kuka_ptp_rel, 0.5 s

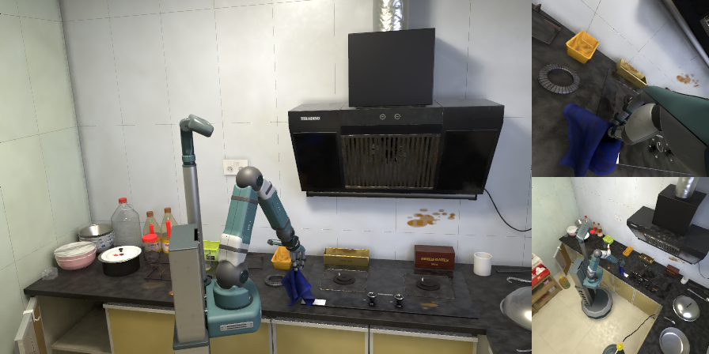R joints -47 17 131 -4 0, 371 350 164, 0 0 -100, 69 73 -1, 0, tips 16 36 125, 22 51 126, 4 48 124. Torso joints 605. Base. Camera -9 -1489 1041, 13 96 -23, 99 -15 -5

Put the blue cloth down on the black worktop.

PTP_REL {A1 -10.51, A2 12.95, A3 2.26, A4 -15.63, A5 -0.13}
